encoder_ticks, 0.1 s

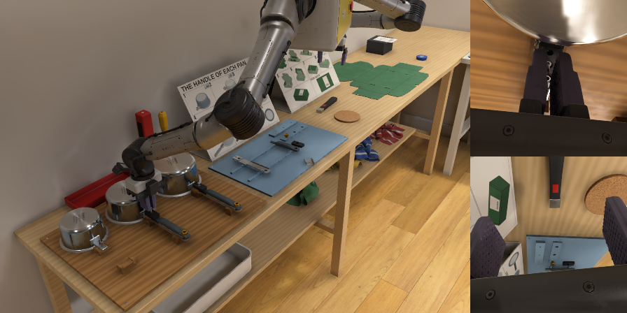R joints -67 18 46 133 57 -84 -105, 29 -465 182, 1 14 -99, -100 6 0, 94. L joints -2 61 -19 78 63 -66 -22, 356 593 66, 0 0 -100, -34 -94 0, 8. Torso joints 591. Base. Camera -321 1497 865, 34 -79 -51, -93 -37 -4
1290,2254,2577,3564,2697,1092,858,94,2031,2738,1834,2932,2765,1296,1800,8,591,0,0,2048

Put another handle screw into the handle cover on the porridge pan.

1290,2254,2577,3564,2697,1092,858,94,2033,2735,1832,2929,2762,1297,1799,0,591,0,0,2048
